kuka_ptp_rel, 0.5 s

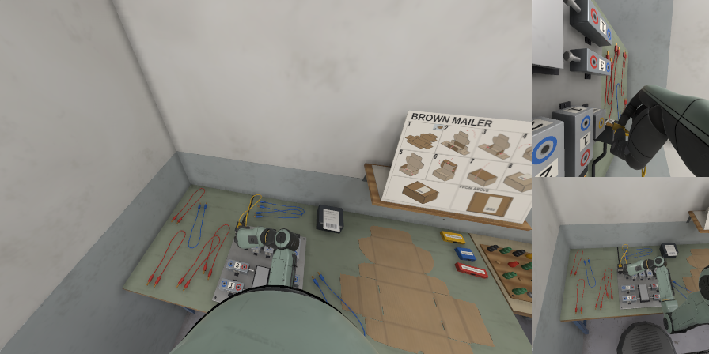R joints 5 -6 109 55 -83 -131, 517 148 96, 69 30 -66, -39 92 1, 0, tips 23 41 128, 25 66 130, 8 54 76, -13 52 68. Torso joints 771. Base. Head 7 46. Camera 110 9 893, 69 8 -72, 11 -99 0

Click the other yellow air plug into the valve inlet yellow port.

PTP_REL {A1 0.58, A2 1.08, A3 -4.73, A4 3.34, A5 1.04, A6 -1.56}
GRIP(0.0)
